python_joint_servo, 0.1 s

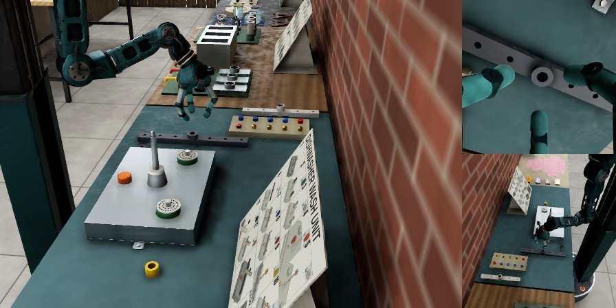R joints -22 -12 121 -26 -76 -143, 355 56 913, 1 -2 -100, -96 29 -1, 54, tips 0 -35 152, 31 18 152, -31 18 152. Torso joints 799. Base. Camera 335 -1260 1504, 9 87 -49, 99 -10 0
arm.servo_j([-0.379, -0.213, 2.106, -0.446, -1.334, -2.495])
arm.gripper.move(0.054)
arm.move_thumb(0.000, -0.035, 0.152)
arm.move_index(0.031, 0.018, 0.152)
arm.move_middle(-0.031, 0.018, 0.152)
torso.move(0.799)
base.move(0.000, 0.000, 0.000)

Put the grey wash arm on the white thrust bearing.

arm.servo_j([-0.434, -0.250, 2.038, -0.436, -1.229, -2.455])
arm.move_thumb(0.000, -0.036, 0.152)
arm.move_index(0.032, 0.018, 0.152)
arm.move_middle(-0.031, 0.017, 0.152)
